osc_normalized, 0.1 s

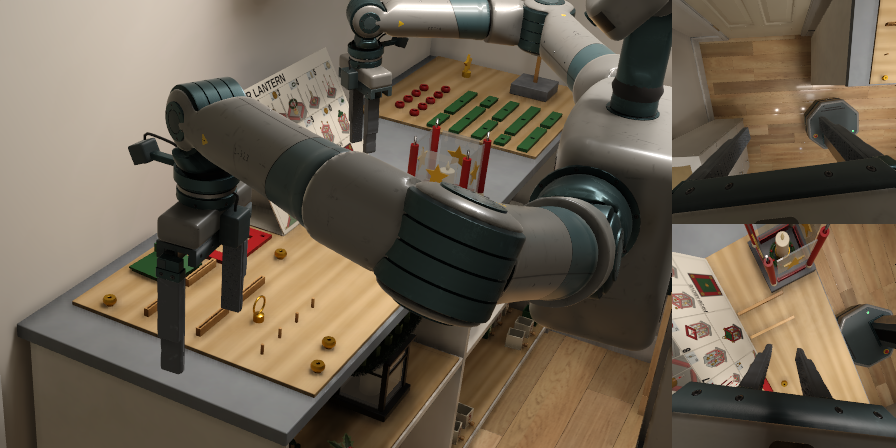R 586 -488 224, -4 -5 -100, -77 64 0, 44. L 427 476 391, 0 0 -100, 0 -100 0, 128. Base. Camera -44 1377 1068, 30 -83 -47, -92 -38 8

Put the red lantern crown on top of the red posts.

[0.085, 0.153, -0.021, 0.012, -0.011, 0.133, 0.32, 0.000, 0.000, 0.000, 0.000, 0.000, 0.000, -1.00, 0.000, 0.000, 0.000]
